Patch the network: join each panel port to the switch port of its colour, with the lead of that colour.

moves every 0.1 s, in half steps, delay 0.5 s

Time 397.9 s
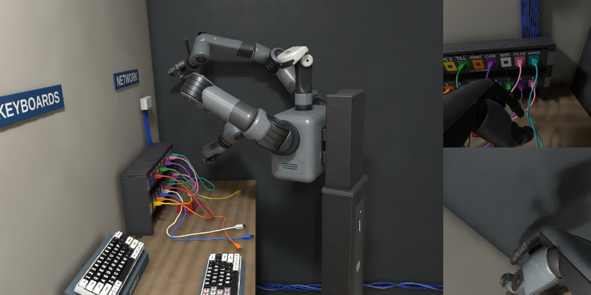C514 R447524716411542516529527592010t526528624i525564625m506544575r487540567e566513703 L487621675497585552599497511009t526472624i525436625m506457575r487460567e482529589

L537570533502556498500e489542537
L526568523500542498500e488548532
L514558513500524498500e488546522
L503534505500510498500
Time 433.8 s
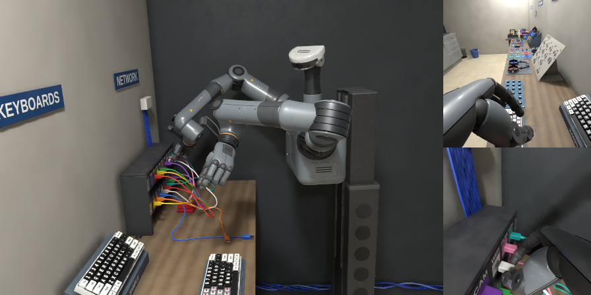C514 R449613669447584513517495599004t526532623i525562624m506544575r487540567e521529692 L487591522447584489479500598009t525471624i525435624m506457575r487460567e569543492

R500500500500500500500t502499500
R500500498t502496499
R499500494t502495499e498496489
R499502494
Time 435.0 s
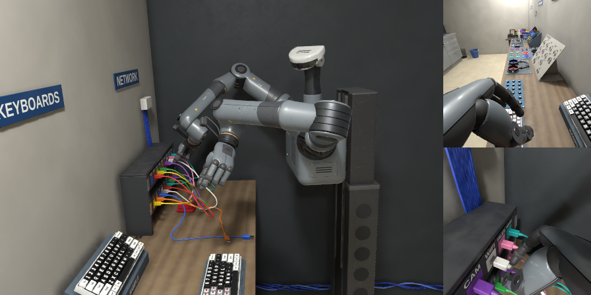C514 R451614669446584506510499600007t527530623i525563625m506544575r487540567e524527695 L487591522447584489480500598009t525471624i525435624m506457575r487460567e569543492

Rt500508498i499485494
Rt500511498i499485494
Rt501515496i499484492
Rt501518495i499483492
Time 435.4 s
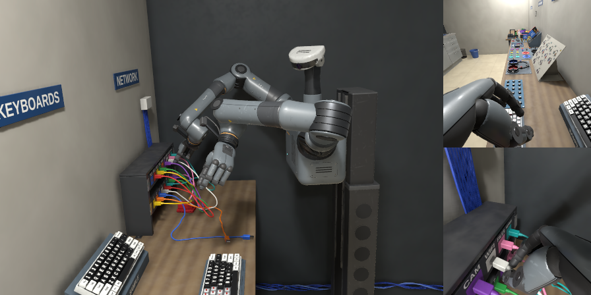C514 R452614669446584506510499600000t525536624i524556624m506544575r487540567e524527695 L487591522447584489480500598009t525471624i525435624m506457575r487460567e569543492

Rt501520493
hold
hold
R494502501
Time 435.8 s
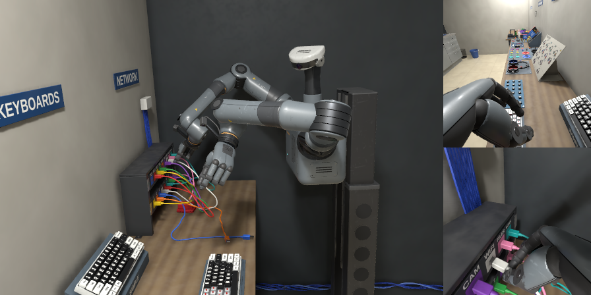C514 R452614669446584506510499600000t525535625i524554624m506544575r487540567e524527695 L488591522447584489480500598009t525471624i525435624m506457575r487460567e569543492

R487500502
R483500503
R477500504t501503498i500494497
R473502505t501506497i499491496
R469502505t502509495i499490495
R465502502t503513494i499487493
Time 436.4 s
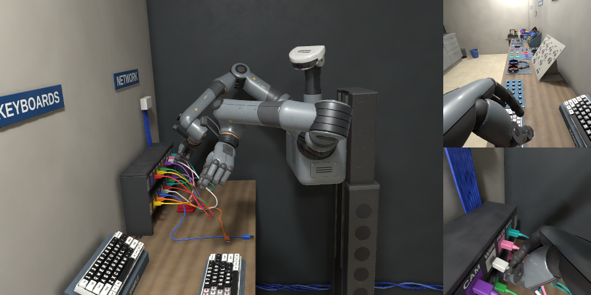C514 R452614669446584506510499600000t525537625i524555624m506544575r487540567e523527695 L488591522447584489480500598009t525471624i525435624m506457575r487460567e569543492

R464502500t505517494i499485493
R462504497500498502500t506521493
R460502497
R458504498 L488506498
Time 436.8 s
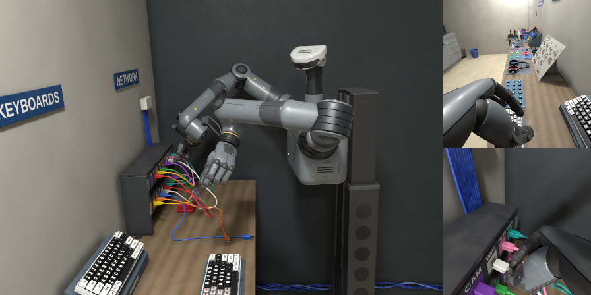C514 R451613669446584506510499599000t524535624i524553623m506544575r487540567e523528694 L488591522446584489480500598009t525471624i525435624m506457575r487460567e569543492

R462504497 L486506498
R478504496
R497506493
R499506494
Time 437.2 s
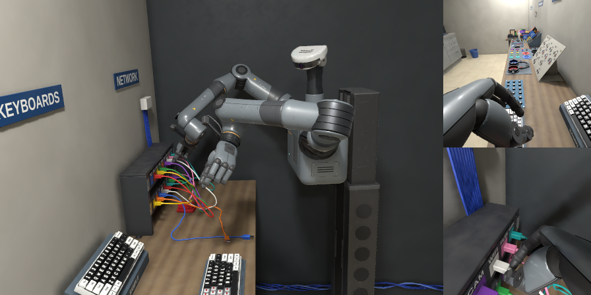C514 R449613670447584506510499599000t524536624i524554623m506544575r487540567e522529694 L489590522446584489480500598009t525471624i525435624m506457575r487460567e569543492

L494504499
R494502497t500503500i499491497 L498502500
Rt500504500i499487495
Rt500494500i500500498 L496502501
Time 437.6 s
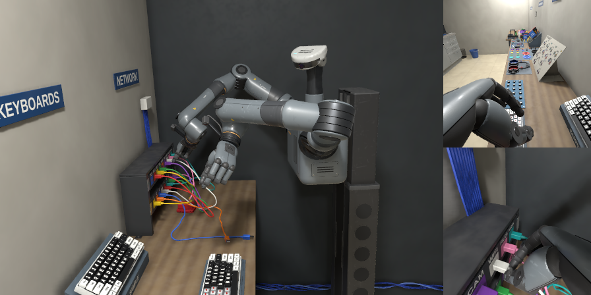C514 R450613670446584506510499599000t524536624i524555623m506544575r487540567e522529694 L489591522446584489480500598009t525471624i525435624m506457575r487460567e570543491

R494504497t502489498i501508500
Rt504490496i501508500 L496502499
Rt502491498i501508499
Rt499499501i501508499
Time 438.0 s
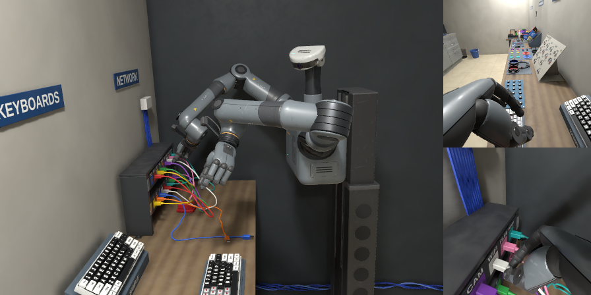C514 R450613669446584506510499600000t525537624i524556624m506544575r487540567e523528695 L488591522447584489479500598009t525471624i525435624m506457575r487460567e569543491

Rt498503502i501507499
Ri500501502
Rt499502501i499495502
hold
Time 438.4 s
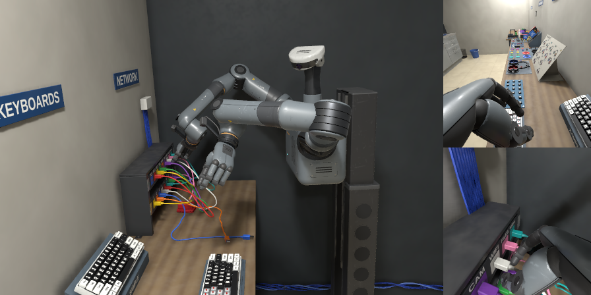C514 R449614669446584505509499600009t527528622i525563624m506544575r487540567e523528695 L487591522447584489479500598009t525471624i525435624m506457575r487460567e569543492

Rt500499500
Ri500499500
R500498498 L502498498
hold
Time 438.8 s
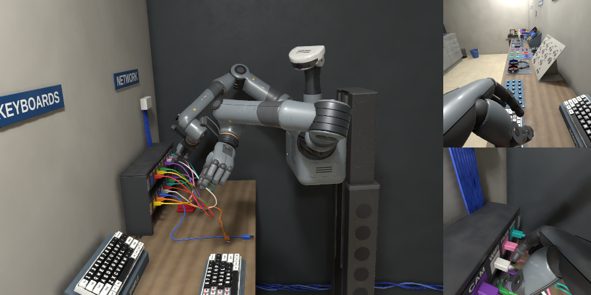C514 R449614669446584505509499600011t526529623i526569624m506544575r487540567e523528695 L487591522447584489479500598009t525471624i525435624m506457575r487460567e569542492

hold
R508486499
R517470497
R532466493
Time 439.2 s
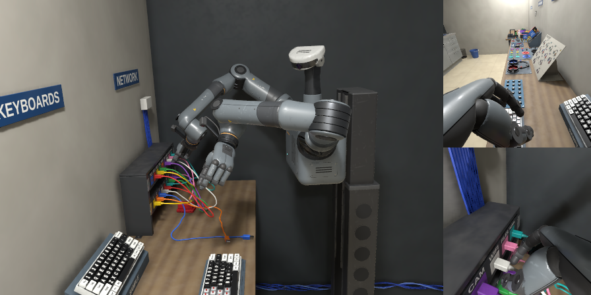C514 R449614669446584506509499600009t525528624i525564624m506544575r487540567e523528695 L487591522447584489480500598009t525471624i525435624m506457575r487460567e569542492

R548470482500496500500
R559480454498480500500e530474505 L500500500
R563488422498462500500
R554502402498448500500
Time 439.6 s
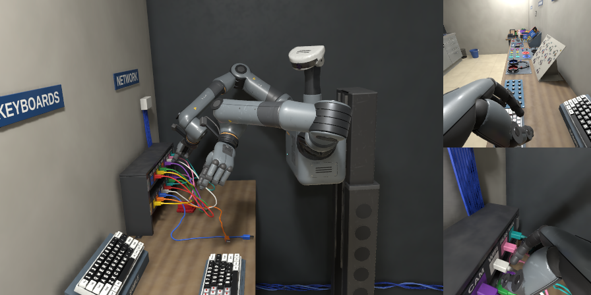C514 R450612669446584506509499600010t525528624i525564624m506544575r487540567e524528695 L487591522447584489480500598009t525471624i525435624m506457575r487460567e569543491

R543516394498444500500
R536526391498442500500
R534532388498442498500e482496464
R534534388498442498500e479498460
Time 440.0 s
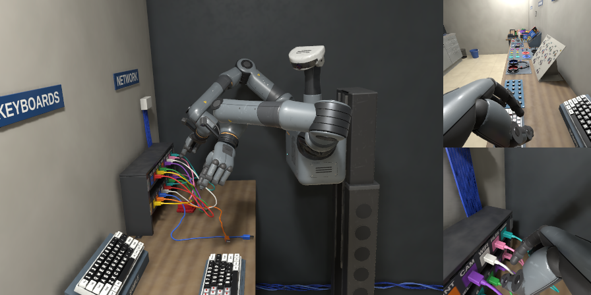C514 R461606662445584499499500600010t525528624i525564624m506544575r487540567e529523697 L487591522447584489480500598009t525471624i525435624m506457575r487460567e569543492

R535534386498440500500e475504457
R533538386498442500500e471510456
R532542390498442498500e470516454
R530548390498442498500e466522451
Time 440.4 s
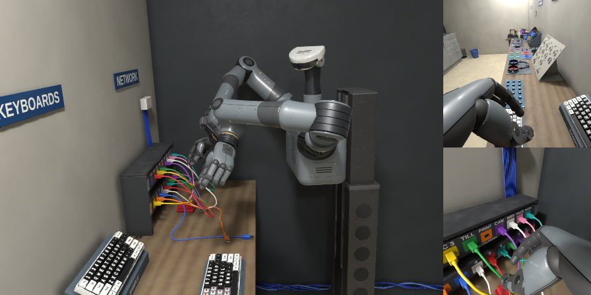C514 R471610638450584477459501591010t525528624i525564624m506544575r487540567e530520694 L487591522447584489479500598009t525471624i525435624m506457575r487460567e569543492

R529552394498442498500e464530449
R529560395498442498500e463538449
R529564397498442498500e463546449
R527574407498442500500e462556451
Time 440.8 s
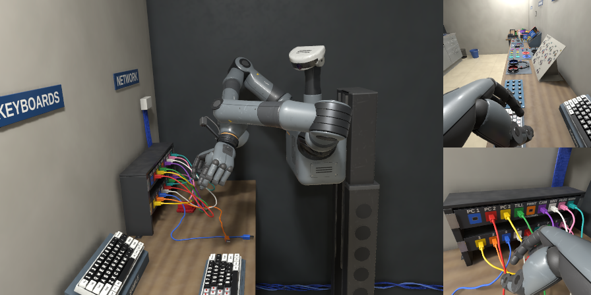C514 R479618613466584458424502565010t525528624i525564624m506544575r487540567e524521684 L488591522447584489479500598009t525471624i525435624m506457575r487460567e569543492

R525582419498444500500e464564453
R516578446498460498500e470560466
R509564471498476500500e475554479
R502536490
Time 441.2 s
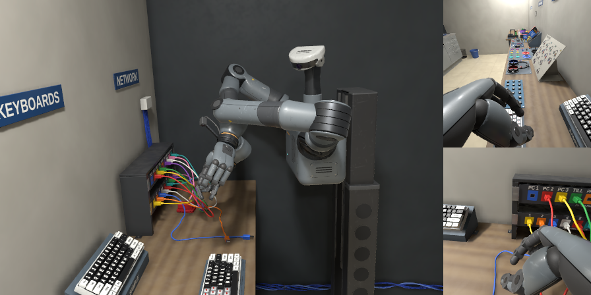C514 R486628593486584448406504533010t525528624i525564624m506544575r487540567e517527672 L487591522447584489479500598009t525471624i525435624m506457575r487460567e569543492

R500512498500496500500
R498500502500500500500
hold
hold
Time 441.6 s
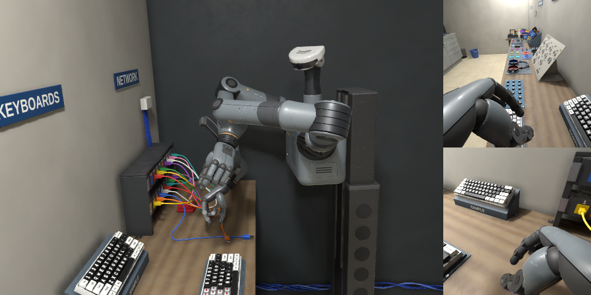C514 R492646575509584446400506493010t525528624i525564624m506544575r487540567e510539662 L487591522447584489479500598009t525471624i525435624m506457575r487460567e569543492

R500500500
hold
R510504502500498500500
R525510507500496500500
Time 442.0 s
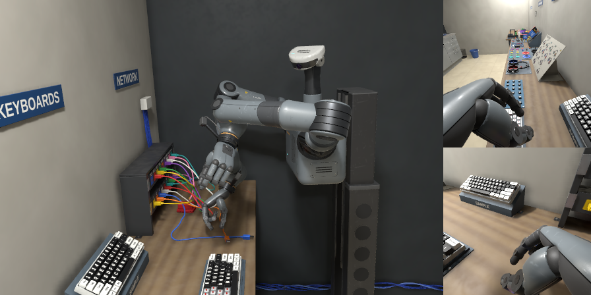C514 R492649574510584446401505490010t525528624i525564624m506544575r487540567e508543661 L488591522447584489480500598009t525471624i525435624m506457575r487460567e569543492

R537518509500494500500
R539524509500492500500
R533532508
R517536505500498500500
R508534501
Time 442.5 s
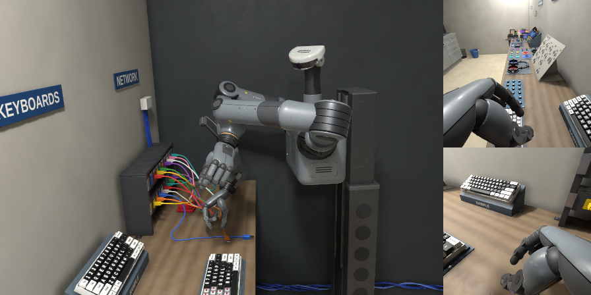C514 R493649574510584446401505490010t525528624i525564624m506544575r487540567e508543661 L487591522447584489480500598009t525471624i525435624m506457575r487460567e569543492

R502526500
R500516500
hold
hold
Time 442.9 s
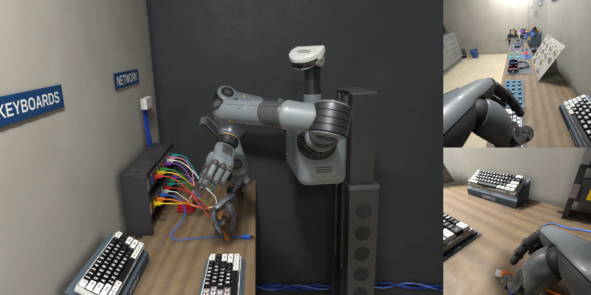C514 R501655576513584447401506485010t525528624i525564624m506544575r487540567e506548662 L487591522447584489480500598009t525471624i525435624m506457575r487460567e569543492

hold
R500502500i500501501
R500504500
hold
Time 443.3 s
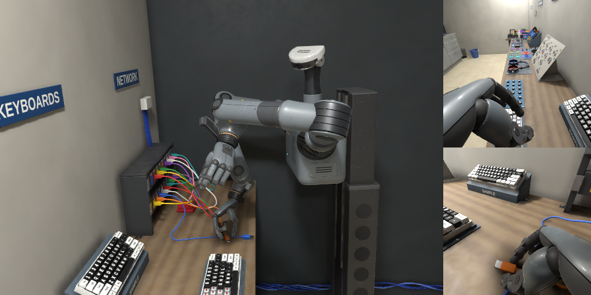C514 R502660576513584447401505485009t525528624i525564624m506544575r487540567e504554662 L487591522447584489480500598009t525471624i525435624m506457575r487460567e569543492

Ri500502501
Ri500503501
hold
Rt499506500i500503500
R500506500t500508500i499488497
Ri499485496
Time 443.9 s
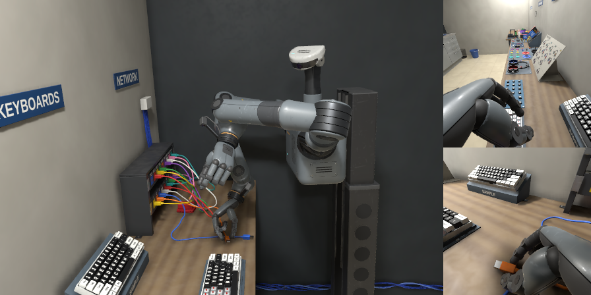C514 R502660576512584447401505485009t525528624i525563625m506544575r487540567e504554662 L488591522447584489480500598009t525471624i525435624m506457575r487460567e569543492

Rt500505501i499486496
Rt500508500
Rt499513498
Rt499516496
Rt498519494
Rt498519493
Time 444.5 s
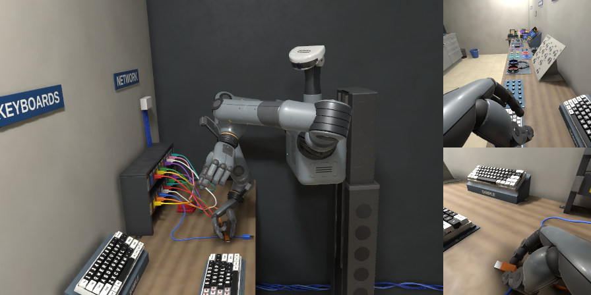C514 R501660576512584446401505485004t525532624i525560624m506544575r487540567e504554662 L487591522447584489480500598009t525471624i525435624m506457575r487460567e569543492

Rt497517494
Rt497515494
hold
hold
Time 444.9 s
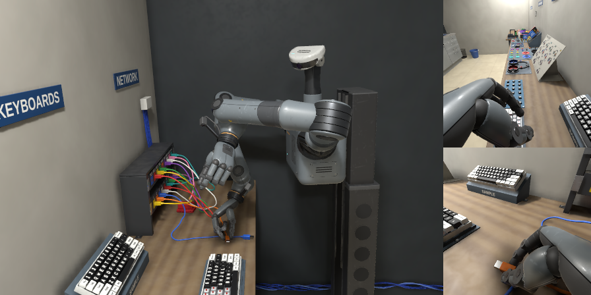C514 R501660576513584446401505485002t526533626i525559624m506544575r487540567e504554662 L488591522447584489480500598009t525471624i525435624m506457575r487460567e569543492

hold
R506484503e505482495
R509460506502502500500e512456500
R503430519500516500500e517442519
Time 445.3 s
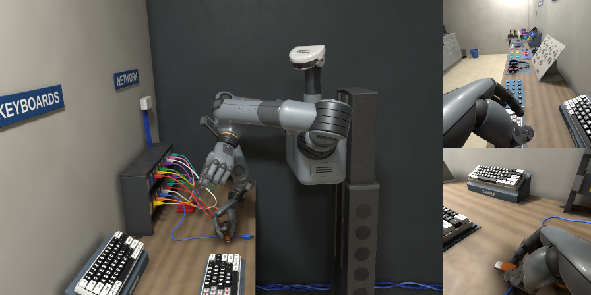C514 R502660576513583446401505485001t524535625i525561625m506544575r487540567e504554662 L488591522447584489480500598009t525471624i525435624m506457575r487460567e569543492

R495414538500530500500e525430531
R485412552500542502500
R477426559500548502500
R469438561500550500500
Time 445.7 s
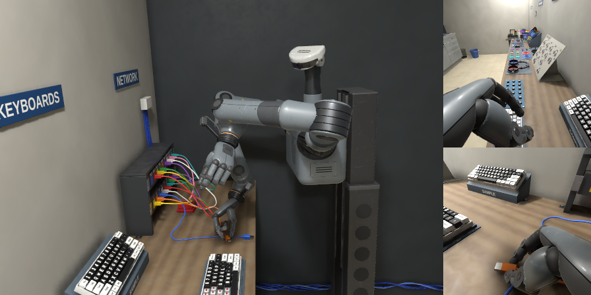C514 R502659576513584447401506485001t522535624i525561625m506544575r487540567e505553662 L487591522447584489479500598009t525471624i525435624m506457575r487460567e569543492

R464446565500550500500
R463452569502550500500
R463458569502550502500
R463462569502550502500e518478524
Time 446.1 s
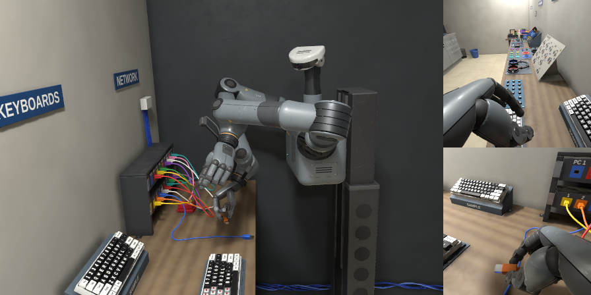C514 R501643584501584445400505505000t520536624i525561625m506544575r487540567e510539667 L488591522447584489480500598009t525471624i525435624m506457575r487460567e569543492

R461464568502552500500e516480521
R459466570502552500500e514486523
R457468569502550500500e510492522
R457472569502550500500e509496520
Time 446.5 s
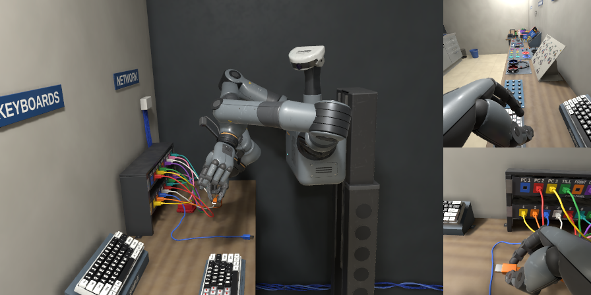C514 R493630598481584449409504540000t520536624i525561625m506544575r487540567e514532676 L487591522447584489480500598009t525471624i525435624m506457575r487460567e569543492

R457474568502550502500e505498515
R456476565502550502500e504502511
R454478563502550500500e501504508
R452482563502550500500e495508505
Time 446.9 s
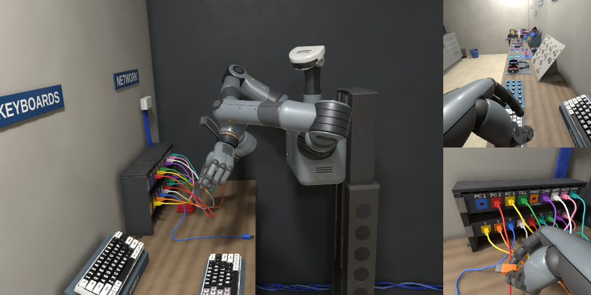C514 R484622613463584460430503571000t520536624i525561625m506544575r487540567e518528681 L487591522447584489480500598009t525471624i525435624m506457575r487460567e569543492

R448484562502550500500e492510501
R441488556502550500500
R436490551502548500500
R441496536502536500500
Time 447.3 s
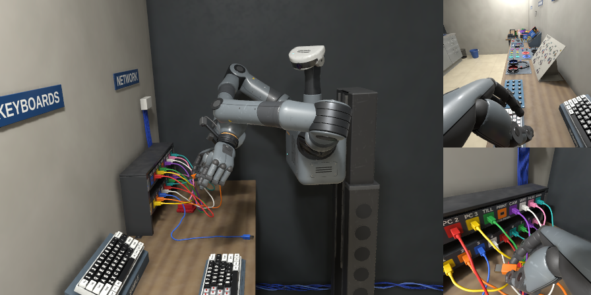C514 R475617626451584475456502590000t520536624i525561625m506544575r487540567e519527685 L487591522447584489480500598009t525471624i525435624m506457575r487460567e569543492

R449502521500522500500
R472502509
R491500504
hold
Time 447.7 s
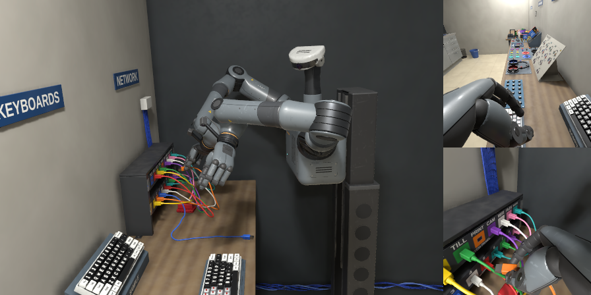C514 R463613641446584498497501600000t520536624i525561625m506544575r487540567e518530685 L488591522447584489480500598009t525471624i525435624m506457575r487460567e569543492

hold
R494498499495510503500
R488496498491520504500
R486498498489522504500
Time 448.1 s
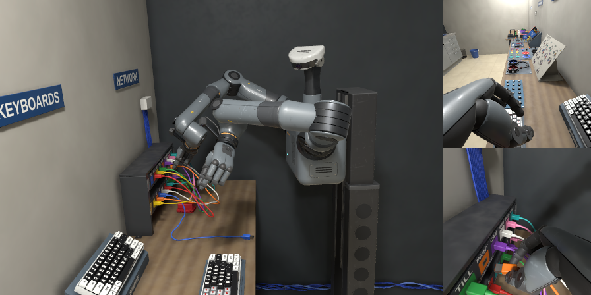C514 R452613647447584508516500599000t520536624i525561625m506544575r487540567e514534683 L487591522447584489480500598009t525471624i525435624m506457575r487460567e569543492

R488498498489522506500
R494498499493514505500
R498498500
hold
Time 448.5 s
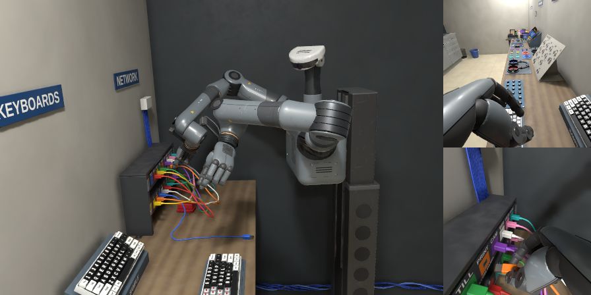C514 R452612647446584509519502598000t520536624i525561625m506544575r487540567e514534683 L488591522447584489480500598009t525471624i525435624m506457575r487460567e569543492

hold
R496500501496500499500
R489500502492502499500
R489500502492502497500
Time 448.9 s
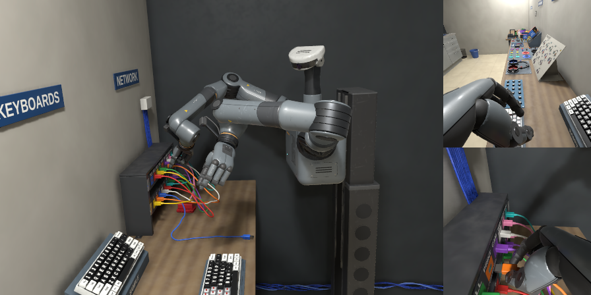C514 R449612647444582511532510594000t520536624i525561625m506544575r487540567e513536682 L487591522447584489480500598009t525471624i525435624m506457575r487460567e569543492

R491498503
R492498501
R490500500
R490500500
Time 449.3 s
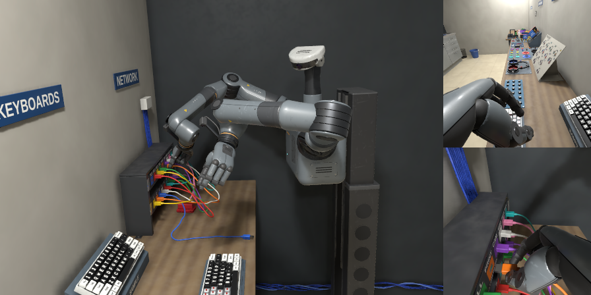C514 R449612647445583509533511594000t520536624i525561625m506544575r487540567e513536682 L487591522447584489480500598009t525471624i525435624m506457575r487460567e569543492

R489498502
R489500502
hold
hold
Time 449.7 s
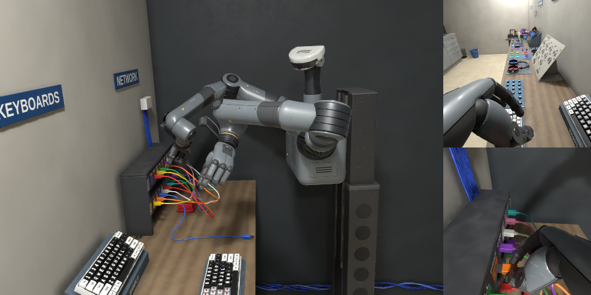C514 R447612647446584508534513593000t520536624i525561625m506544575r487540567e513537683 L487591522447584489480500598009t525471624i525435624m506457575r487460567e569543492

hold
R492500501
R488500500
R490502500
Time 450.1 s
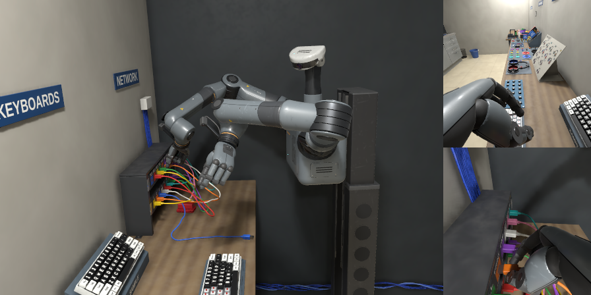C514 R445612647446584508534513593000t519537623i525562625m506544575r487540567e512538682 L488591522447584489480500598009t525471624i525435624m506457575r487460567e569543492

hold
hold
Rt510489500i500502500
Rt515483499i500503500
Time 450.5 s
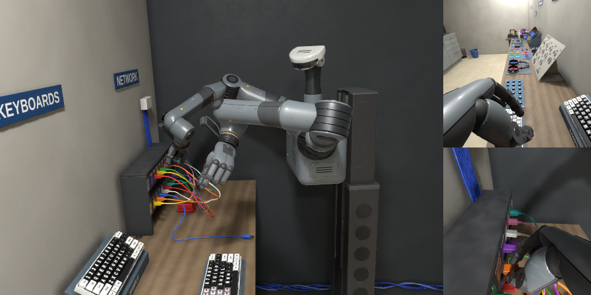C514 R445612647446584508534513593000t519537623i525562625m506544575r487540567e512538682 L488591522447584489480500598009t525471624i525435624m506457575r487460567e569543492

Rt515480497i500504500
Rt506492499
R496498499500500502500t502495502i500499500
Rt497499504
Rt493499503
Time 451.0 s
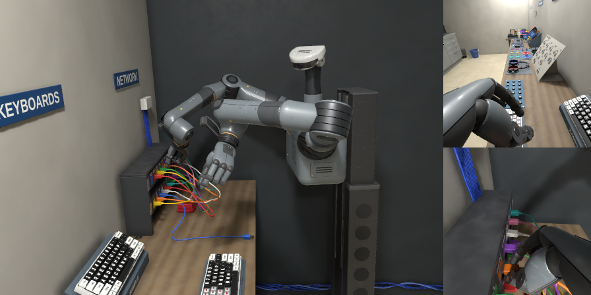C514 R445612647446584508534513593001t520535623i525562625m506544575r487540567e512538682 L488591522447584489480500598009t525471624i525435624m506457575r487460567e569543492

Rt491499502i500499500
Rt491499501
Rt498500501
Rt504499501i500499500
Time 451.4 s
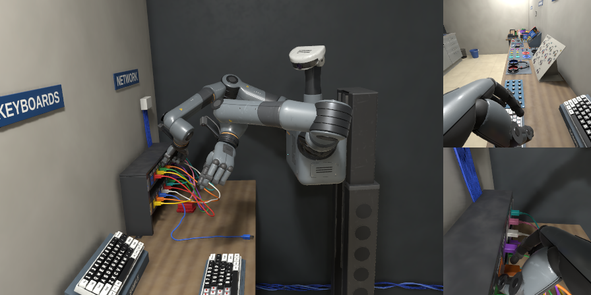C514 R444612647446584508533513593013t529525622i525565625m506544575r487540567e512538682 L488591522447584489480500598009t525471624i525435624m506457575r487460567e569543492

R502500500t506499500
hold
Rt502500500i500498500
R502500500502498500500t503500500
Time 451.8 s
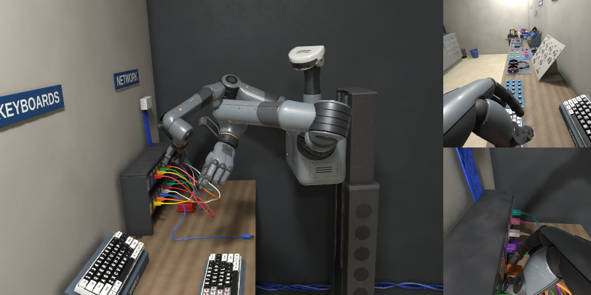C514 R443612647446584508533513593013t520524625i525564625m506544575r487540567e512538682 L487591522447584489479500598009t525471624i525435624m506457575r487460567e569543492

R508502501506488499500t504500500i500498499
R516504501511480498500t504500500
R520504502511478498500t501500500i500500499
R520504502511478498500t498500500i500501500
